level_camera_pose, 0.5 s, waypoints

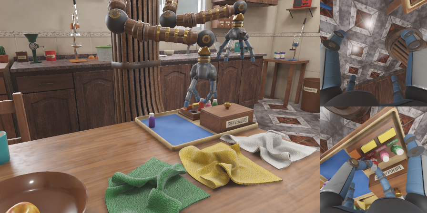R 203 295 1039, 0 100 0, 69 0 -72, 14, tips 0 -17 178, 117 0 177, 0 17 178, -116 0 177. L 458 130 1386, 0 100 0, -68 0 -73, 195, tips 0 110 179, 110 0 179, 0 -110 179, -110 0 179. Base. Camera 389, 0 30 95, 100 0 0
R551574510500600500569500428014t500500500i500500500m500500500r500500500 L614532597500600500432500427195t500500500i500500500m500500500r500500500 B500500500

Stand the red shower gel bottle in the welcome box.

R551576510500600500569500428000t500506497m500491496
